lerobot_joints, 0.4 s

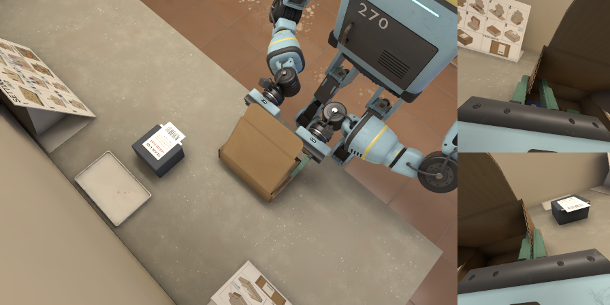R joints 16 20 -41 110 -48 -49 70, 491 -137 119, 98 0 -20, -1 -100 -4, 2. L joints 56 21 -94 103 -34 -90 100, 481 55 118, 97 7 -22, 8 -100 3, 25. Torso joints 497. Base. Camera 847 171 1039, -28 -28 -92, -72 69 1
{"right_j1.pos": 15.9, "right_j2.pos": 20.0, "right_j3.pos": -40.9, "right_j4.pos": 110.2, "right_j5.pos": -48.4, "right_j6.pos": -49.0, "right_j7.pos": 69.6, "right_grip.pos": 2, "left_j1.pos": 56.5, "left_j2.pos": 20.5, "left_j3.pos": -93.5, "left_j4.pos": 103.0, "left_j5.pos": -34.3, "left_j6.pos": -89.8, "left_j7.pos": 99.7, "left_grip.pos": 22, "t1.pos": 497.2, "forward.pos": 0.0, "left.pos": 0.0, "turn_left.pos": 0.0}

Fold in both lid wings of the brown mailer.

{"right_j1.pos": 15.7, "right_j2.pos": 20.0, "right_j3.pos": -40.8, "right_j4.pos": 110.0, "right_j5.pos": -48.2, "right_j6.pos": -48.9, "right_j7.pos": 70.0, "right_grip.pos": 0, "left_j1.pos": 55.9, "left_j2.pos": 21.0, "left_j3.pos": -92.8, "left_j4.pos": 105.5, "left_j5.pos": -32.2, "left_j6.pos": -90.9, "left_j7.pos": 97.8, "left_grip.pos": 24, "t1.pos": 497.2, "forward.pos": 0.0, "left.pos": 0.0, "turn_left.pos": 0.0}
